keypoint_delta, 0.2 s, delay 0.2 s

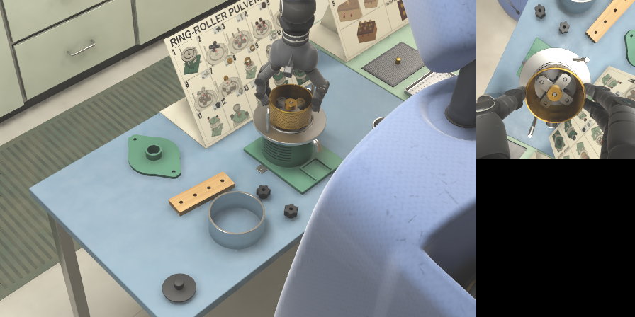R 142 1178 1361, 0 100 0, -96 0 28, 98, tips 0 -62 177, 15 58 178, -15 58 178. Base. Camera 1360, 1 71 70, 100 -1 0

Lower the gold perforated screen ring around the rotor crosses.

R501503502486501501515501492t500523499i500484499m500482499 B500500500
